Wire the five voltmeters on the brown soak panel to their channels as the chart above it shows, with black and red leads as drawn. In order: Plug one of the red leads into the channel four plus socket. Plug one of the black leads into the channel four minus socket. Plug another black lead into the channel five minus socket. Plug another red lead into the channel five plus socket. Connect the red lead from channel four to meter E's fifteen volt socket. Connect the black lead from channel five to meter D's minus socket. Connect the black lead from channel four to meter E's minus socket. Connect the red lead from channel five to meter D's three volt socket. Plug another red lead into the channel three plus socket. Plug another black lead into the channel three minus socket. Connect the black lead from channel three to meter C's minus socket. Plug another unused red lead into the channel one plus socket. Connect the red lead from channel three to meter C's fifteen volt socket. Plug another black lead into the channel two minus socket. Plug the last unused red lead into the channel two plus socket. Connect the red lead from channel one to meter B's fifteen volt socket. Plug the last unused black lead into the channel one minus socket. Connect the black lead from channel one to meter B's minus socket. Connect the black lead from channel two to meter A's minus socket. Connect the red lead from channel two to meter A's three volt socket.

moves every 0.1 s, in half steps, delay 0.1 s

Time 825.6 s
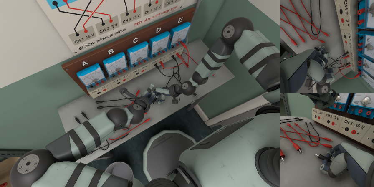C568 R519690318460582458428499569002t515528590i516547591m506536557r491534552e582593345 L513647321554505584507400502011t514477590i515444591m505464563r491466555e441591241

R506480501496506500500t502513494i503488493r500500498
R507458507489512502500t502515493i503486492r500500498
R511448517479524504500t501510495i502490495m500501498r500501498
R514450519469534503500t501507497i502493496r500501498
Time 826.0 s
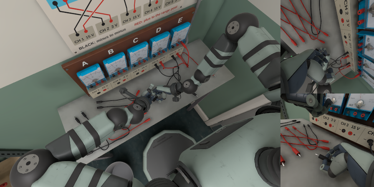C568 R520685319457579457432503573001t515528590i516547591m506536554r491534549e583590345 L513647321554505584507400502011t514477590i515444591m505464563r491466555e441591241

R516454521464540504500r500501498
R514460522465542505500
R514466522465542505500t501508496r500501499
R513470520465542505500
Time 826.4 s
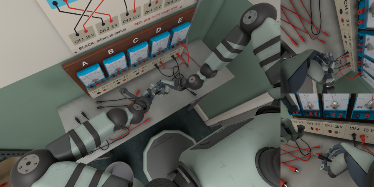C568 R522676324441566454456521587002t515528590i518547591m506537553r491535547e592583347 L513647321554505584507400502011t514477590i515444591m505464563r491466555e441591241

R513470520464542504500
R513472520464542504500
R510474520465542505500
R510474520464542506500
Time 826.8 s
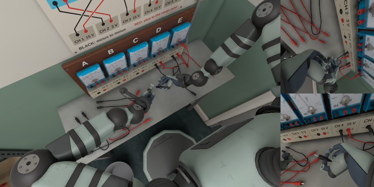C568 R524669329425553459482543588002t515528590i518547591m506537553r491536547e599578347 L513647321554505584507400502011t514477590i515444591m505464563r491466555e441591241

R509474522464542504500
R509476522464542504500
R508476524465544505500
R508476524465544505500
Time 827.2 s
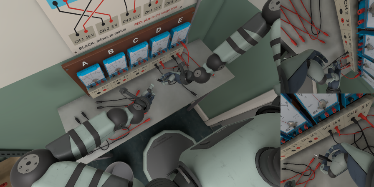C568 R525664334413541473506564576002t515528590i518547591m506537553r491536547e602573346 L513647321554505584507400502011t514477590i515444591m505464563r491466555e441591241

R506478525464542504500
R504478526464542504500
R502478529463542505500
R501478532463544505500t501510496i500491495
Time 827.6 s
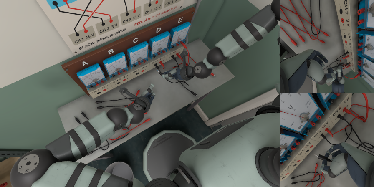C568 R526659341406533492524582552002t515528590i518547591m506537553r491536547e604568345 L513647321554505584507400502011t514477590i515444591m505464563r491466555e441591241

R498480542465544505500t501509496i500492496
R490480549467540504500
R487488546478528502500i497492496
R486494537488514500500
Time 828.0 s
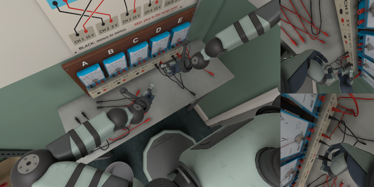C568 R524655351405530512532592522002t514528591i519546592m506537553r491536547e605563343 L513647321554505584507400502011t514477590i515444591m505464563r491466555e441591241

R491498520
R497498507
hold
hold
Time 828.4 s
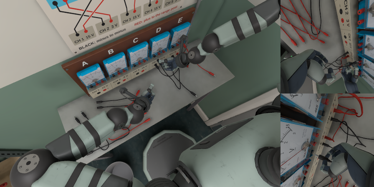C568 R523655355406531514533593519002t514528591i515546592m506537553r491536547e604563343 L513647321554505584507400502011t514477590i515444591m505464563r491466555e441591241

hold
hold
hold
R501500497
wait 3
R498504501498500501500
R496510505
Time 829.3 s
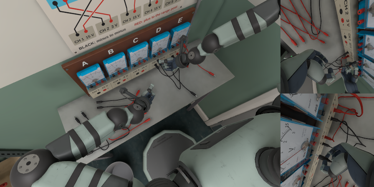C568 R523655355406531514533593519002t514528591i515546592m506537553r491536547e604563343 L513647321554505584507400502011t514477590i515444591m505464563r491466555e441591241

R496510505
R499504503
hold
R502498499
